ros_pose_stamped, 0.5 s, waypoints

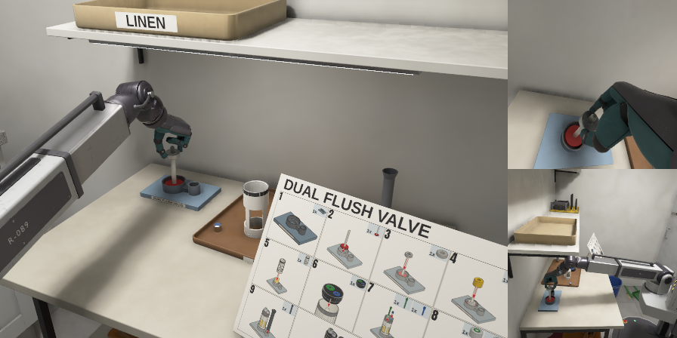R 714 395 130, 2 22 -98, 100 -1 2, 15, tips 14 23 122, 16 72 123, 7 32 70, -8 28 64, -16 31 57. Base. Camera 119 -657 661, 57 69 -44, 76 -65 -1
pose: {position: {x: 0.7141, y: 0.3949, z: 0.1300}, orientation: {x: -0.705, y: -0.701, z: -0.083, w: 0.071}}
gripper: {position: 0.0146}
thumb: {thumb_x: 0.0138, thumb_y: 0.0225, thumb_z: 0.1218}
index: {index_x: 0.0159, index_y: 0.0719, index_z: 0.1229}
middle: {middle_x: 0.0072, middle_y: 0.0324, middle_z: 0.0701}
ring: {ring_x: -0.0075, ring_y: 0.0284, ring_z: 0.0644}
little: {little_x: -0.0164, little_y: 0.0310, little_z: 0.0566}
base: {forward: 0.0000, left: 0.0000, turn_left: 0.000}

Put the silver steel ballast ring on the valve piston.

pose: {position: {x: 0.7148, y: 0.3935, z: 0.0889}, orientation: {x: -0.691, y: -0.691, z: -0.157, w: 0.142}}
gripper: {position: 0.0001}
thumb: {thumb_x: 0.0152, thumb_y: 0.0346, thumb_z: 0.1188}
index: {index_x: 0.0163, index_y: 0.0596, index_z: 0.1211}
middle: {middle_x: 0.0072, middle_y: 0.0325, middle_z: 0.0703}
ring: {ring_x: -0.0078, ring_y: 0.0284, ring_z: 0.0629}
little: {little_x: -0.0161, little_y: 0.0311, little_z: 0.0576}
base: {forward: -0.0001, left: 0.0001, turn_left: 0.000}
